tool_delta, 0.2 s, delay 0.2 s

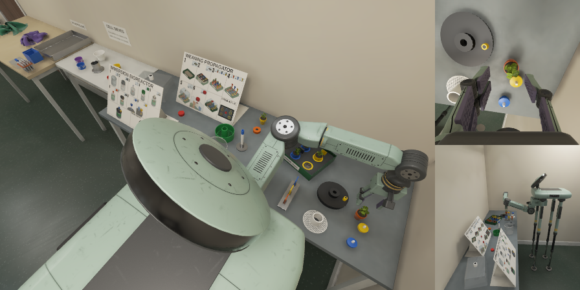R 524 810 362, 0 100 1, 91 1 -41, 56. Base. Camera 1736, -4 78 63, 100 5 0

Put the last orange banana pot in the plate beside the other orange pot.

R494509516499499499500
